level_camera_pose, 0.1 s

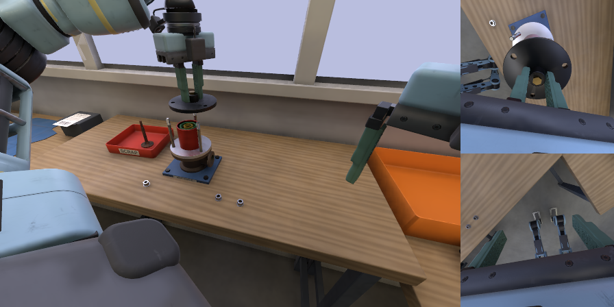R 196 150 128, 0 100 0, 70 0 -71, 110. L -88 139 428, 0 100 0, 74 0 67, 26. Camera 357, 0 58 81, 100 0 0
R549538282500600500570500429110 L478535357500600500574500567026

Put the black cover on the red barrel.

R549537282 L473539357500600500574500568000
